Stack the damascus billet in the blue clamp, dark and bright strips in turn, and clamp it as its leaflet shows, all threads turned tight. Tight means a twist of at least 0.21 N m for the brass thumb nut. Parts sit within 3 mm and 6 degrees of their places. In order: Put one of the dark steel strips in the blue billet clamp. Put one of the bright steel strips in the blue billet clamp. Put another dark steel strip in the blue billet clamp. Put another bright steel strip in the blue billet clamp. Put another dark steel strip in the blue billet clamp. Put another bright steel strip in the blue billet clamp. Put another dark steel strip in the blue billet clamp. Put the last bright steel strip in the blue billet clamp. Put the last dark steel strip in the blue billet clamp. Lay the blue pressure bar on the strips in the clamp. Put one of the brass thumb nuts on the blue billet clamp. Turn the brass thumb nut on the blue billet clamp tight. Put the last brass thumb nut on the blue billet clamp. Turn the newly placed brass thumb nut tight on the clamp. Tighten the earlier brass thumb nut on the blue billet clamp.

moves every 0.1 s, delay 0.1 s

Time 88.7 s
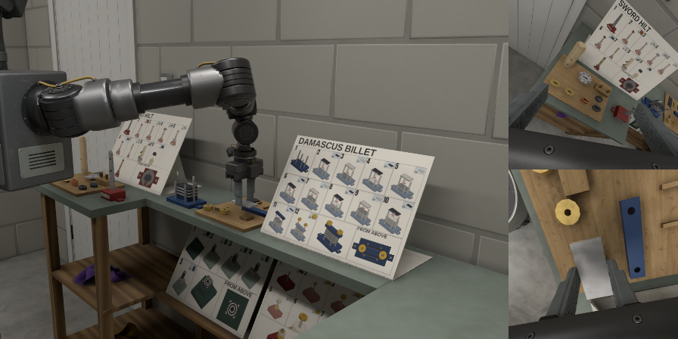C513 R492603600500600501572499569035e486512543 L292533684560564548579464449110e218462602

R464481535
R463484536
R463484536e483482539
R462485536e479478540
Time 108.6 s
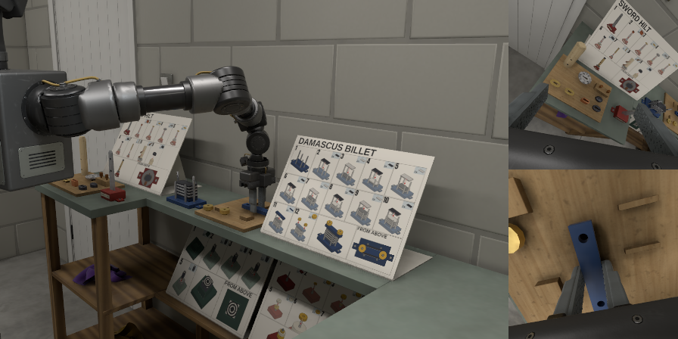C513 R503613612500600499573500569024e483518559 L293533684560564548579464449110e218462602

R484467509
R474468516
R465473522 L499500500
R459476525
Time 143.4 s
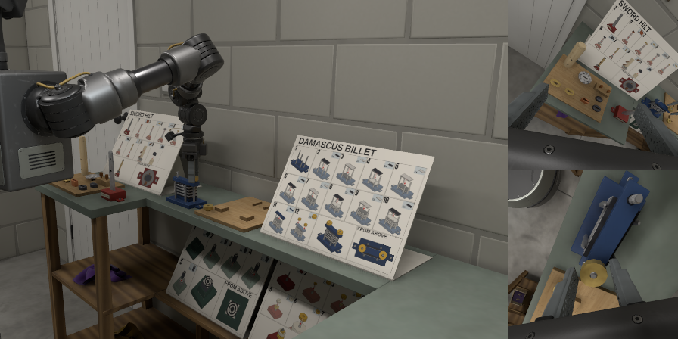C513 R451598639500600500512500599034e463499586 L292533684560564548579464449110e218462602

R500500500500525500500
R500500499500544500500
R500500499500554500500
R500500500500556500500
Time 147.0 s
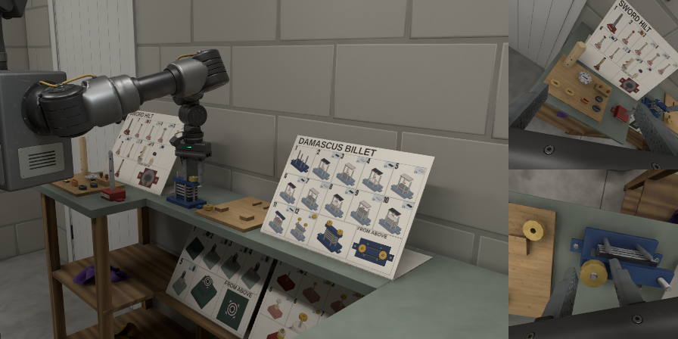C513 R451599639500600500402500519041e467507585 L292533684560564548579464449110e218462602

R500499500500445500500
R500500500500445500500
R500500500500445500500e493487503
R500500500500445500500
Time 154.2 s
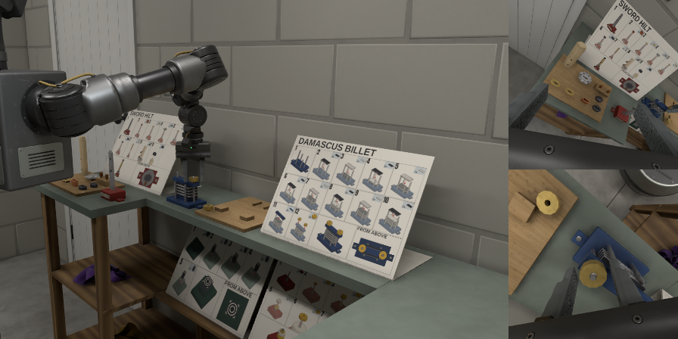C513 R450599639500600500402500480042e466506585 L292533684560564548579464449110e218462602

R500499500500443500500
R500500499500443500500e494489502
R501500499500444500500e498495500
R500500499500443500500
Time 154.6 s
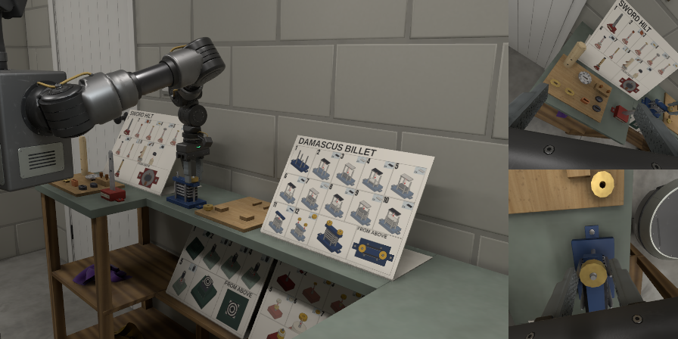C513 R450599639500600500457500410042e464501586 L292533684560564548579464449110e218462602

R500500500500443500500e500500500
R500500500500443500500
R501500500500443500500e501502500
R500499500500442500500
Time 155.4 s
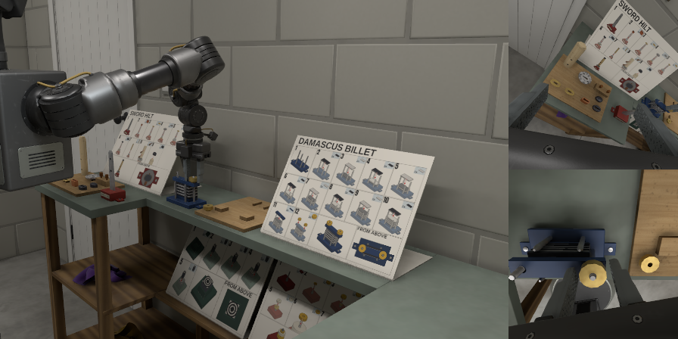C513 R450599639500600500594500465042e464500586 L292533684560564548579464449110e218462602

R500500500500443500500e501502499
R500500500500443500500e500501500
R500500500500443500500
R500499500500444500500e500499500
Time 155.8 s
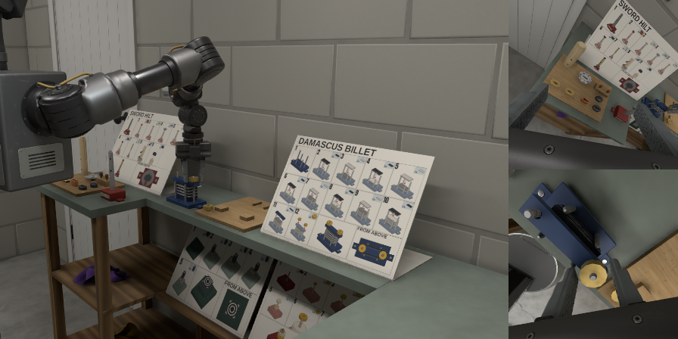C513 R450599639500600499593500536042e464501586 L292533684560564548579464449110e218462602

R500500500500443500500
R500500500500443501500e502503499
R500500500500443501500
R500500499500444500500
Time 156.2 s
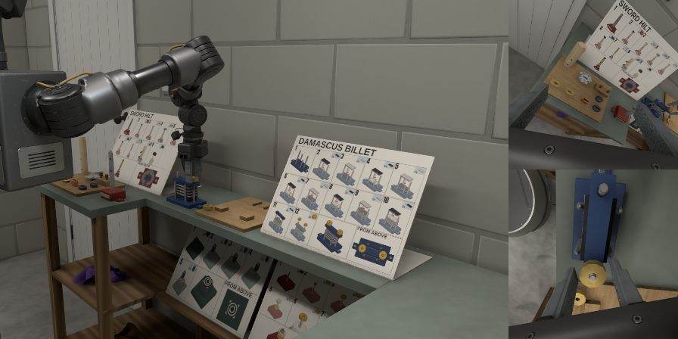C513 R450599640500600499536501593042e463500586 L292533684560564548579464449110e218462602

R500500500500444500500
R500500500500456500500
R500499500500478500500
hold
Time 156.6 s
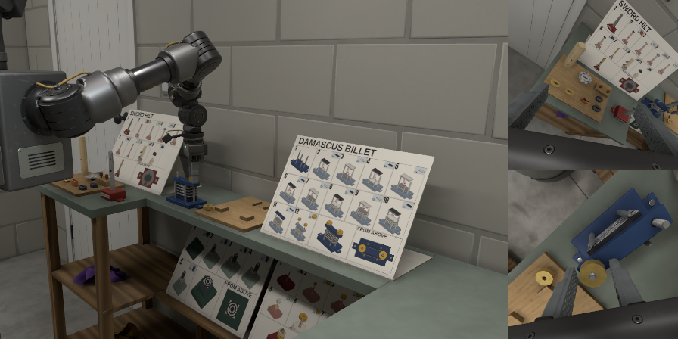C513 R451599639500600500467501595042e462497587 L292533684560564548579464449110e218462602

hold
R500500500500500500460
R500500500
hold
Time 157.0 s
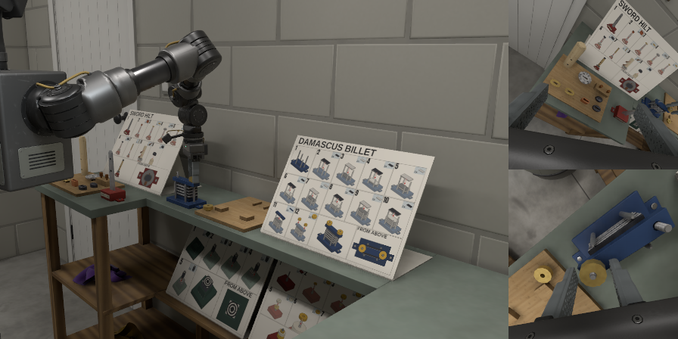C513 R451599639500600499466501594035e461497587 L292533684560564548579464449110e218462602

hold
R500500500500504500500
R500500500500523500500
R500500500500543500500
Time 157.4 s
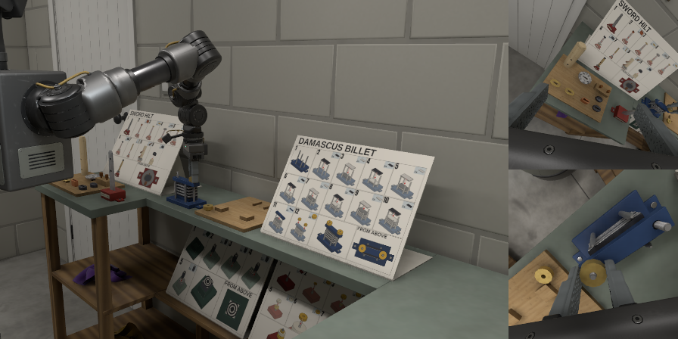C513 R451599639500600499471501596030e461497587 L292533684560564548579464449110e218462602

R500500500500554500500
R500500500500555500500
R500500500500556500500
R500500500500557500500
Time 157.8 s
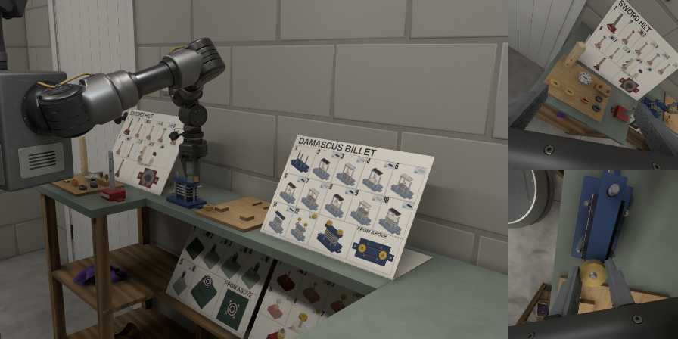C513 R451599639500600499545501589030e464501586 L292533684560564548579464449110e218462602

R500500500500556499500e504507498
R500500500500555499500
R501500500500557499500
R501500500500556499500
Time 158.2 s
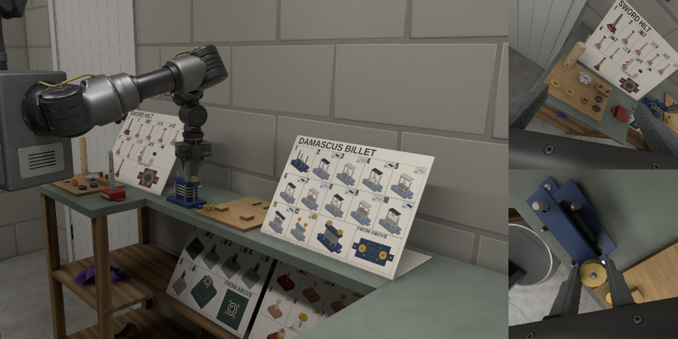C513 R450599639499600499596501528030e466506585 L292533684560564548579464449110e218462602

R501500500500556499500e502504499
R501500500500556499500e500499500
R501500500500556499500
R502500500500556499500e499499501
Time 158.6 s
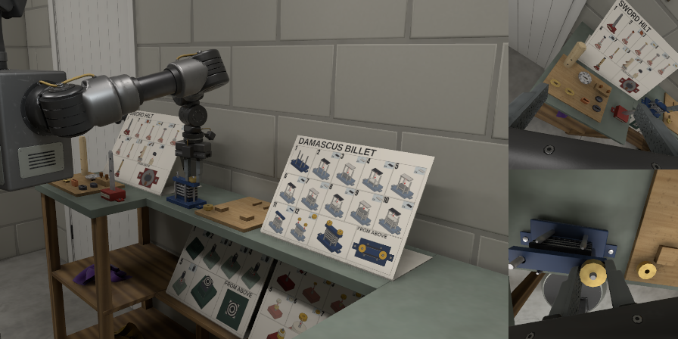C513 R450599639499600500587501450030e468508584 L292533684560564548579464449110e218462602

R502500499499557499500
R502500499499557499500e498497501
R502500499499557500500e498496501
R502500499499556500500
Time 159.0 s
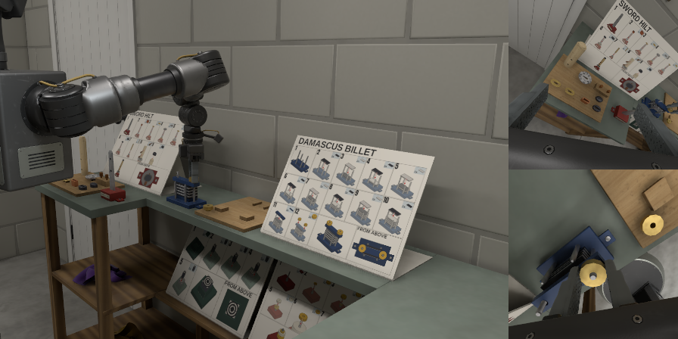C513 R450599639499600500513500401030e468508584 L292533684560564548579464449110e218462602

R502500499499556499500e499498501
R502500499499556499500
R502500499499556500500e499497500
R502500498499556500500e499497500
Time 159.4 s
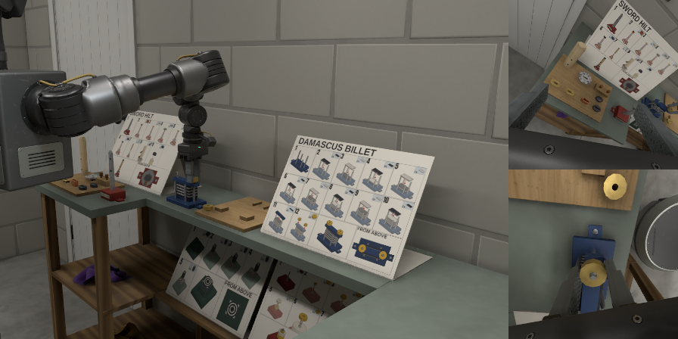C513 R451599639500600500438500422031e468508584 L292533684560564548579464449110e218462602

R501500499499557500500
R500500500500554500500e499499501
R500500501500534500500 L500500500
R500500501500514499500
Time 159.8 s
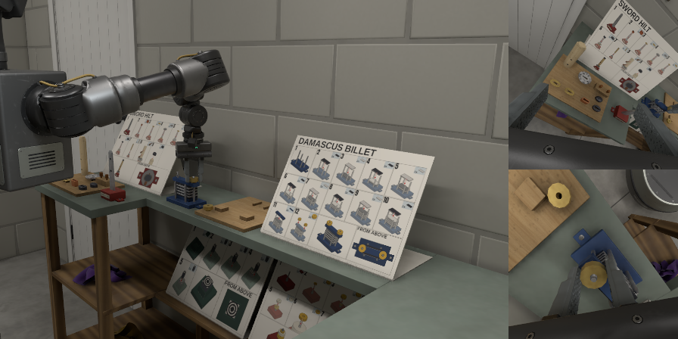C513 R451599639499600500403499476032e468508584 L292533684560564548579464449110e218462602

hold
R501500501500501500500
hold
hold
R501500501500500500515
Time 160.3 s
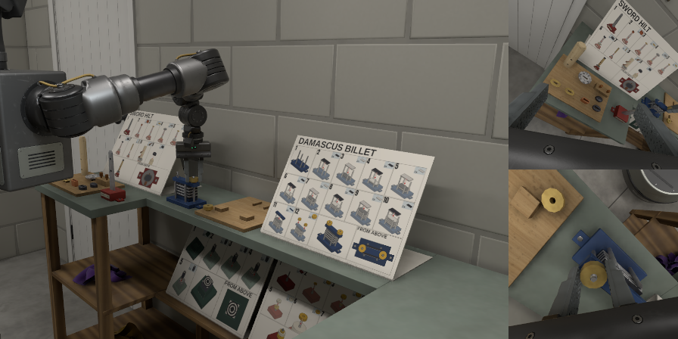C513 R451599639500600499402500482031e467508585 L292533684560564548579464449110e218462602

hold
hold
hold
hold
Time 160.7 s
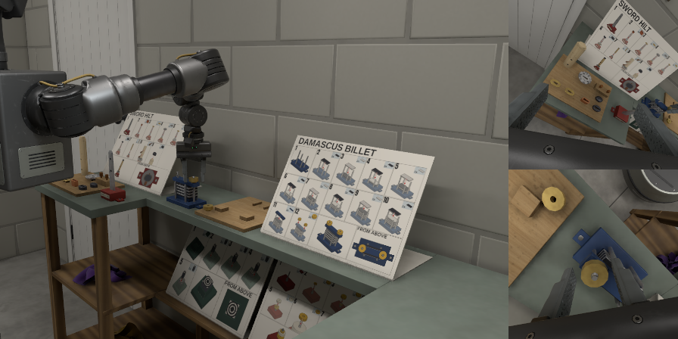C513 R451599639500600499402500482046e467508585 L292533684560564548579464449110e218462602

R500500499
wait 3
R500497500
R500493499
R500487499500499500500
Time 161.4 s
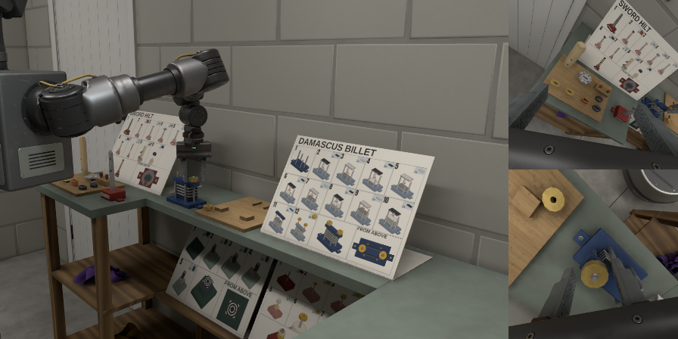C513 R451598639500600499402500481046e467507584 L292533684560564548579464449110e218462602

R500484498499498500500
R502487497498494500500
R503492496497490499500
R506498493495486498500
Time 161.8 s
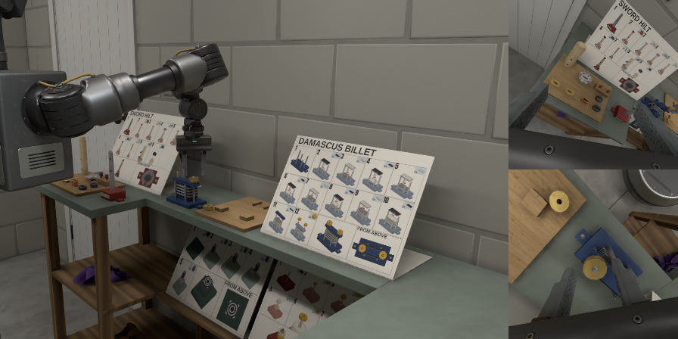C513 R451593638500600498403500476046e466503584 L292533684560564548579464449110e218462602

R507501492494483498500
R507503492495482498500e493492505
R507504491495482497500e493493505
R507504490495482497500
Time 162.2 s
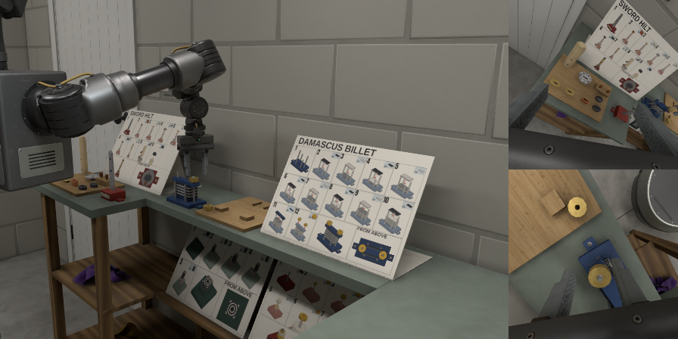C513 R454593635505599491412500453046e464501586 L292533684560564548579464449110e218462602

R506503491495482497500
R506503492495482496500
R507504492495482495500
R507504492496482495500
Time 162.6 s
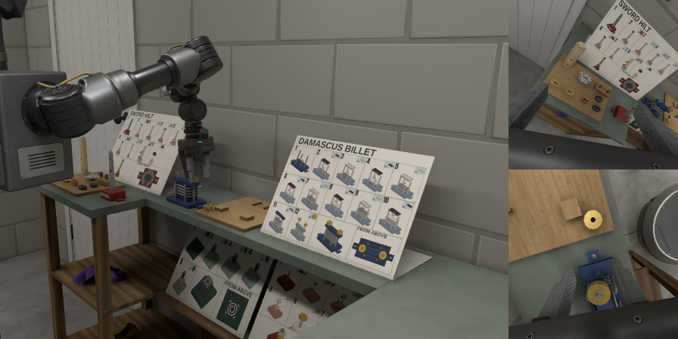C513 R457595632512598486425500434046e462500587 L292533684560564548579464449110e218462602

R506503491496482496500
R506503491497482496500
R506503492497483495500
R506504492497482494500
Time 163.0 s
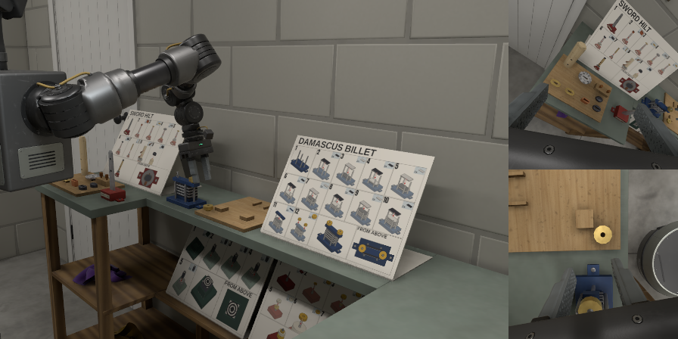C513 R460596628523596486448500415046e461499588 L292533684560564548579464449110e218462602

R506504492497482494500e497495501
R506503492498482495500e498493499
R506503492498482495500e500495498
R506504491499483494500
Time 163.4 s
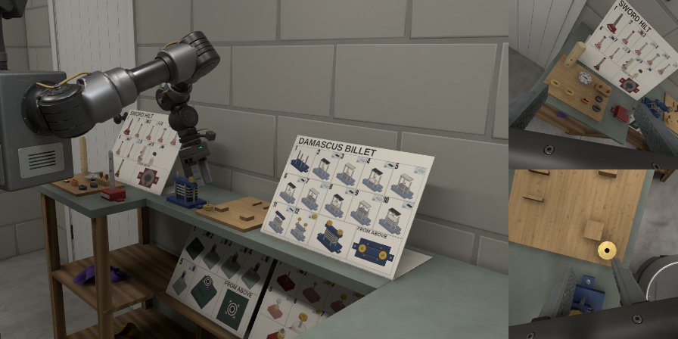C513 R462598624534593490472500404046e460497588 L292533684560564548579464449110e218462602

R505504491499483494500
R506503491499482494500
R505503493500482494500
R504504493500482494500
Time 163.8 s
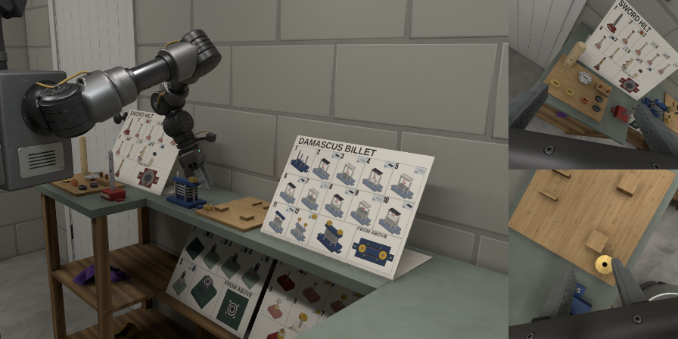C513 R465599621543590498495500400046e461496587 L292533684560564548579464449110e218462602

R504504493500482494500
R504505495501482494500
R502506498502482495500
R500508499502482495500
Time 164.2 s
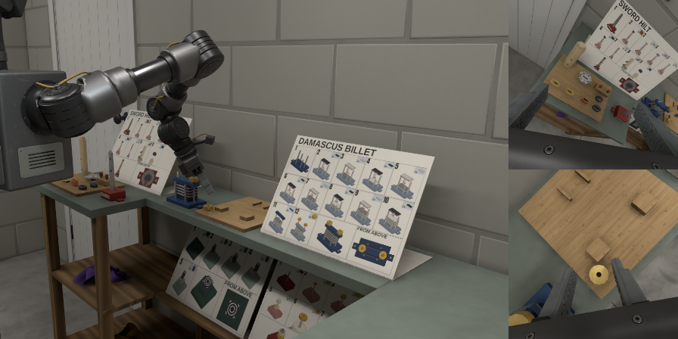C513 R466601619550586511521500402046e464497585 L292533684560564548579464449110e218462602

R499508500502482494500
R499508501502483494500e512518493
R500507501502485495500
R500506500502488497500
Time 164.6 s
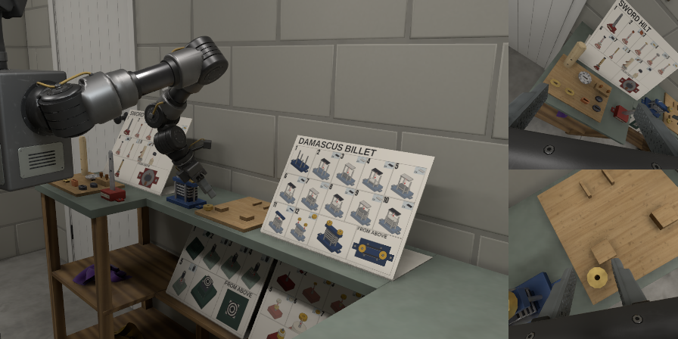C513 R466604619552582526546500411046e467502583 L292533684560564548579464449110e218462602

R500503500502492498500
hold
hold
hold
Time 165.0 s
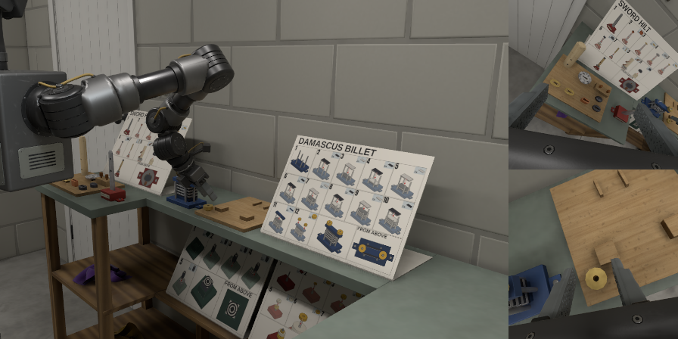C513 R466606619550579534556500417046e470506580 L292533684560564548579464449110e218462602

R500502500500503500496
R500503499500506500500
R500505499500511500500
R500506499500515500500
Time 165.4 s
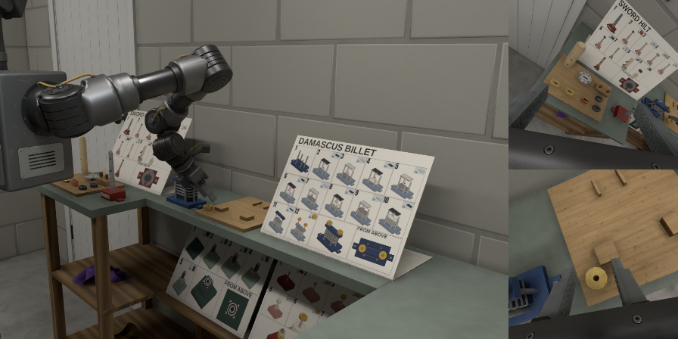C513 R466606619552579532553500415043e469506582 L292533684560564548579464449110e218462602

R499508500500516500500
R499509500500514500500
R499512499500510500500
R500514498500505500500
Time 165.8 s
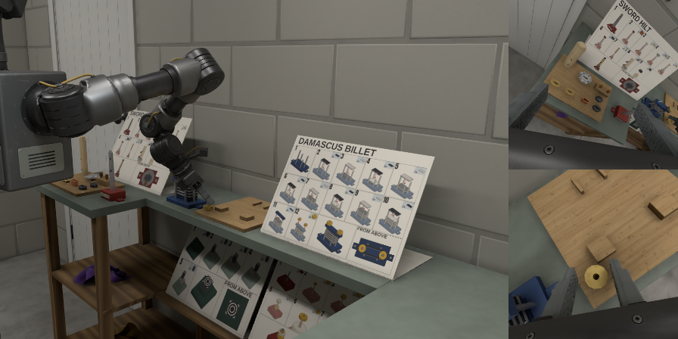C513 R466610619558579520532500405042e462510592 L292533684560564548579464449110e218462602

R501512500
R500508500
hold
hold
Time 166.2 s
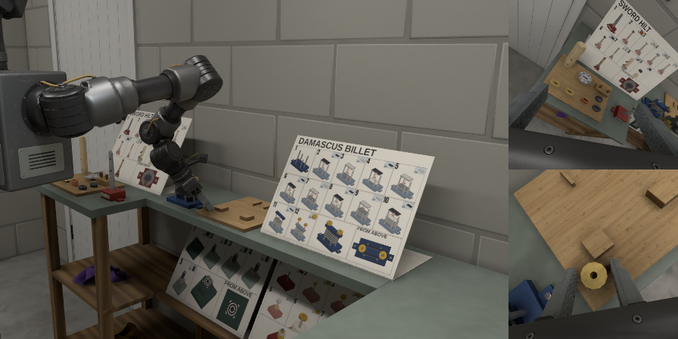C513 R466615618558579518529500404042e462513593 L292533684560564548579464449110e218462602

hold
R500500500500500500460
R500500500500500501460
R500500500500500501460
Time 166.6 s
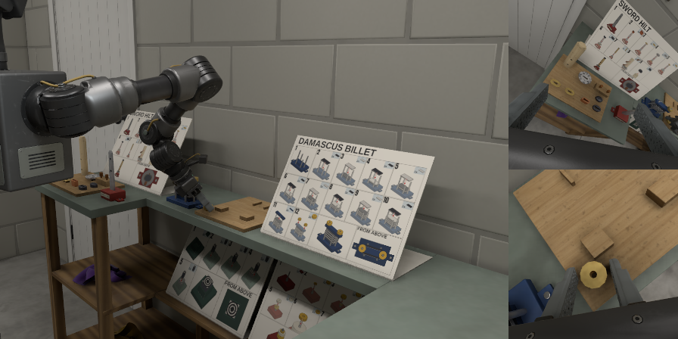C513 R466615618558579518529500404031e462513593 L292533684560564548579464449110e218462602

hold
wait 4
R500496500
R500492500500498499500
R500487501500494499500
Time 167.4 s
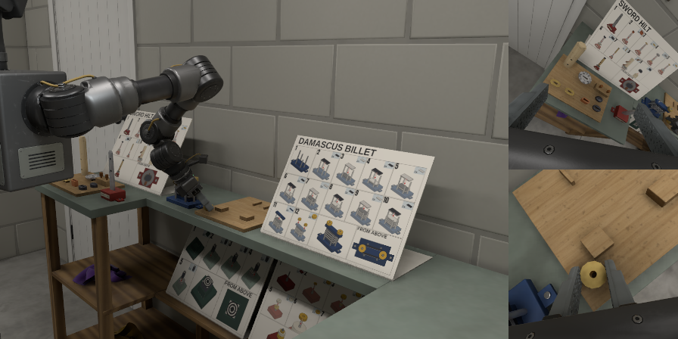C513 R466614618558580518529501404030e462513592 L292533684560564548579464449110e218462602

R500483501500490500500e507483487
R500481500500486500500
R499480501500482500500
R497481503500481500500
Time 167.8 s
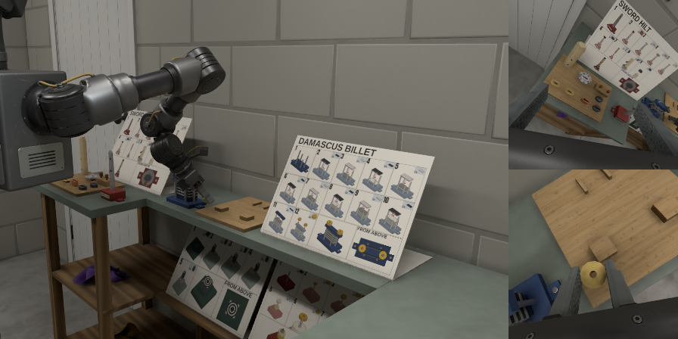C513 R466608619555579526542500409030e465507588 L292533684560564548579464449110e218462602

R496482506500481500500
R494482508500480500500e523498461
R493481510500480500500e523504460
R493482509500481500500
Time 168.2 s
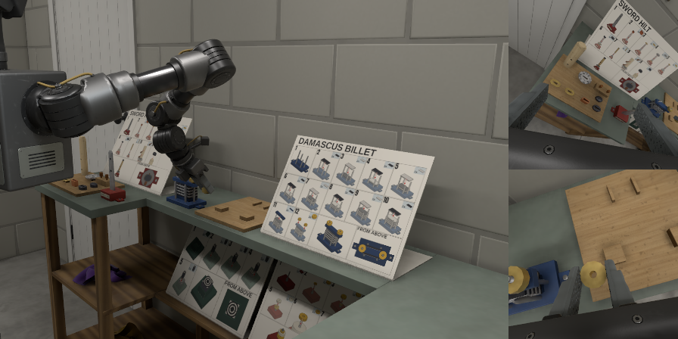C513 R464600621546579540566500425030e473503574 L292533684560564548579464449110e218462602

R492482510500481500500
R491483510500480500500
R491484510500480500500
R490487512501480500500
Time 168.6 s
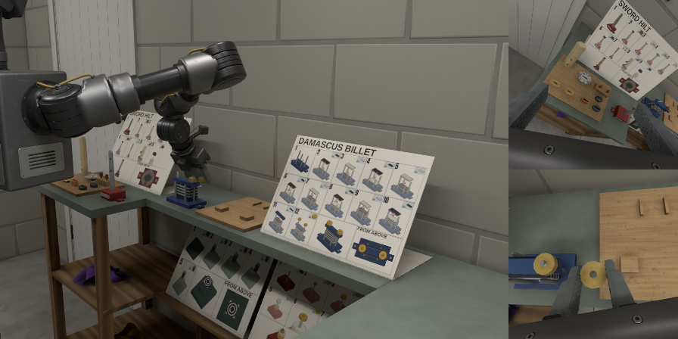C513 R460592626531580552586499449030e481505556 L292533684560564548579464449110e218462602

R489491514501480501500
R487495516500480501500
R487497517500481500500
R486498518500481500500e502506497
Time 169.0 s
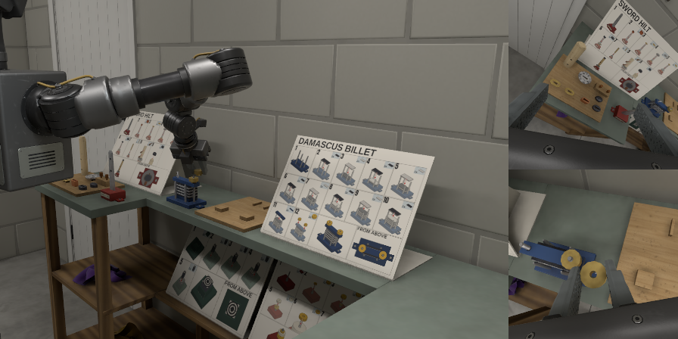C513 R455588632515580559597500476030e484509549 L292533684560564548579464449110e218462602

R485499517500480500500e501504499
R485499517500480500500
R486499516500481500500
R486499516501481501500
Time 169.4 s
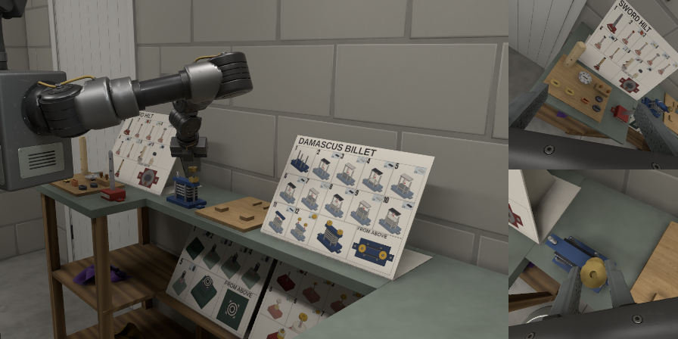C513 R450588638500580560600499501030e484510550 L292533684560564548579464449110e218462602

R486499516501481501500
R486498516500481500500
R486498517500480500500
R486499517500481500500
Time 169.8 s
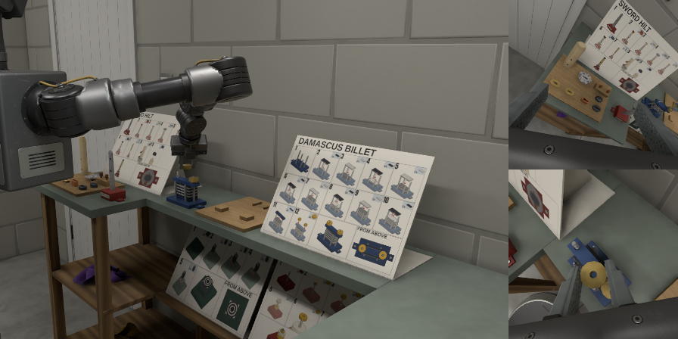C513 R444587645483580558596500528030e484512553 L292533684560564548579464449110e218462602

R486499516500481500500
R486498516500480500500
R486499515500481500500e492497521
R488503513500484500500e492498520
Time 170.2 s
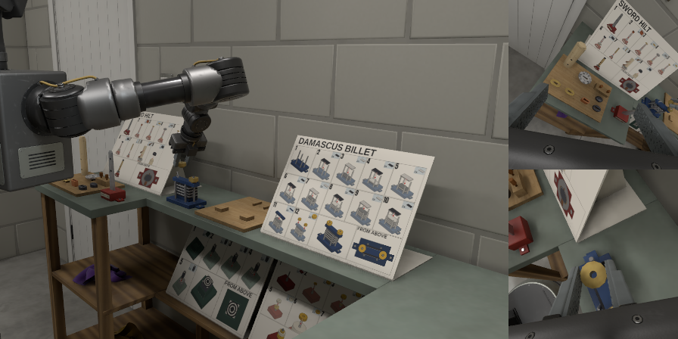C513 R437587653465580550582500557030e480512563 L292533684560564548579464449110e218462602

R492506510500489500500
R495507506500494500500
R498507502501497500500
R500504500
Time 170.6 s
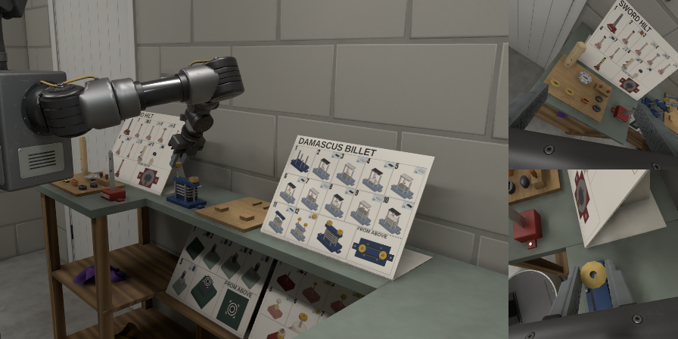C513 R434589657459580544573500568030e478513568 L292533684560564548579464449110e218462602

R501501499500500500500
hold
hold
R500501500
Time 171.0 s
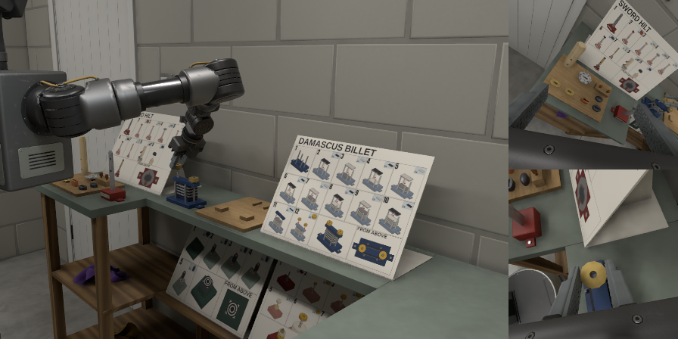C513 R434590657458579544572500569030e479514568 L292533684560564548579464449110e218462602

R500503500
R500505500
R500507500
R500506500500499500500
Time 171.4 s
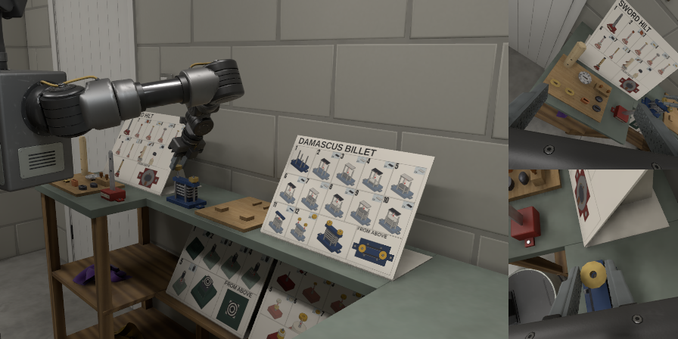C513 R434591657458580544572500569030e479514568 L292533684560564548579464449110e218462602

R500504499
hold
hold
R500500500
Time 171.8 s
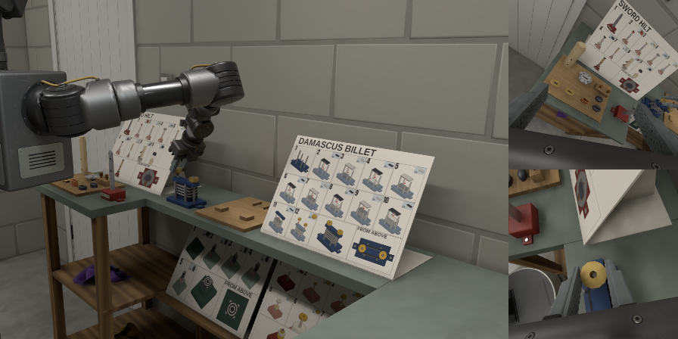C513 R434593656458580544572500570030e479515569 L292533684560564548579464449110e218462602

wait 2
R500503500
R500507500
R500508500
R500506500
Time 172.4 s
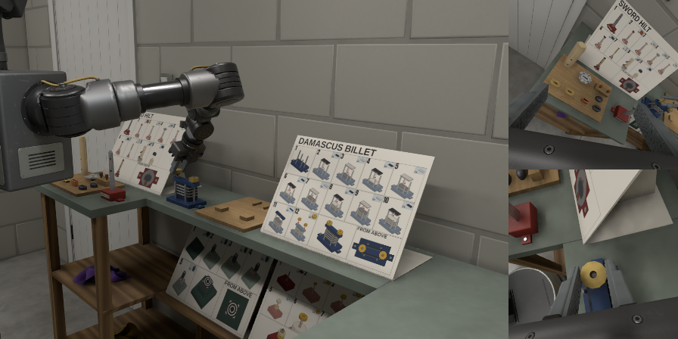C513 R434595657458580544572500570030e479517569 L292533684560564548579464449110e218462602

hold
R500501500500500500500
hold
hold
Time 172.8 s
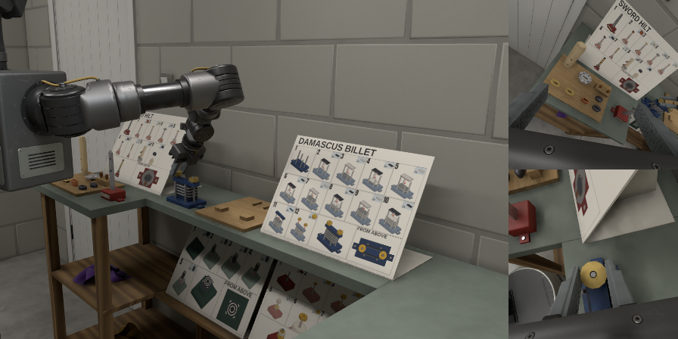C513 R434596657458579544572500570030e479517569 L292533684560564548579464449110e218462602

R500501500500500500511
hold
hold
hold
hold
